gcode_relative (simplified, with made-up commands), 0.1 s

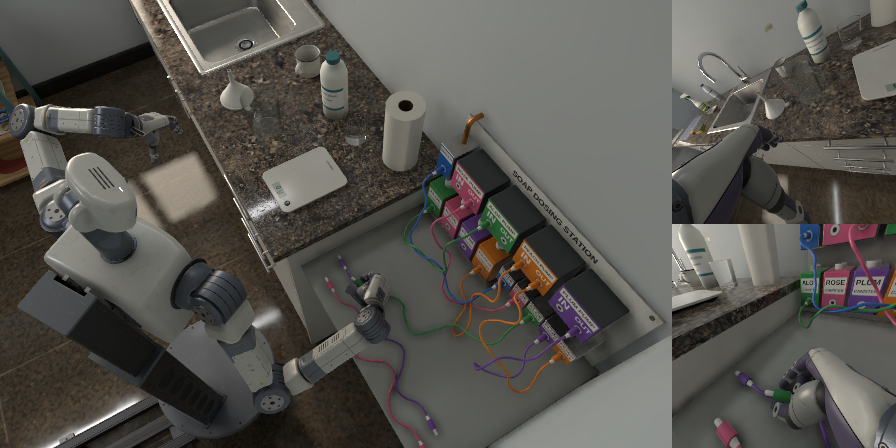R 368 -429 18, 20 65 -73, 96 -29 0, 10, tips 15 29 125, 15 64 126, 6 44 73, -10 40 65, -22 39 59. L 402 198 272, 0 0 -100, -100 0 0, 96, tips 15 12 123, 21 -106 124, 4 -106 125, -13 -107 122, -28 -104 102. Base. Camera -152 -688 1375, 42 26 -87, 47 -88 -4

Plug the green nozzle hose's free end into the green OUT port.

T1 G91 G1 X-0.5 Y-1.9 Z-0.5 A0.0 B0.0 C1.5 S8.1
T1 M100 (thumb) 0.0 2.9 0.0
T1 M100 (index) 0.5 -3.4 0.0
